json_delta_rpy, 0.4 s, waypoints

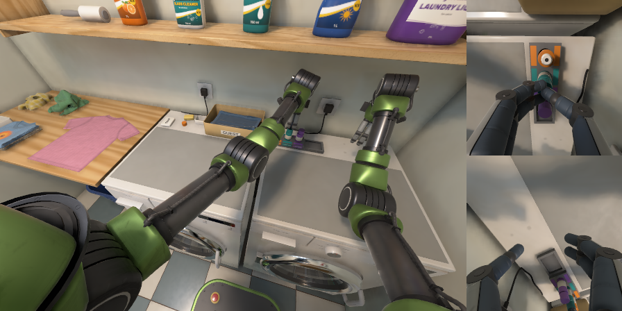R 757 -325 139, 0 0 -100, -92 38 0, 64, tips 0 -41 145, 12 40 146, -12 39 146. L 796 -65 109, 0 0 -100, 100 -8 0, 0, tips 0 4 144, 12 -5 146, -12 -4 146. Base. Camera 112 20 583, 66 19 -73, 27 -96 0

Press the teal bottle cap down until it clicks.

{"right": {"position": {"x": 0.6, "y": -0.1, "z": -0.3}, "grip": 0.51, "thumb": {"thumb_x": 0.0, "thumb_y": -0.3, "thumb_z": 0.0}, "index": {"index_x": 0.0, "index_y": -0.2, "index_z": 0.1}, "middle": {"middle_x": 0.0, "middle_y": 0.4, "middle_z": 0.0}}, "left": {"position": {"x": 0.5, "y": -0.1, "z": -4.7}, "rotation": {"roll": 0.1, "pitch": 0.1, "yaw": 0.0}, "thumb": {"thumb_x": 0.0, "thumb_y": -28.0, "thumb_z": -20.1}, "index": {"index_x": 0.0, "index_y": 22.6, "index_z": -13.0}, "middle": {"middle_x": 0.0, "middle_y": 22.6, "middle_z": -13.5}}, "base": {"forward": 0.0, "left": 0.1, "turn_left": 0.0}}
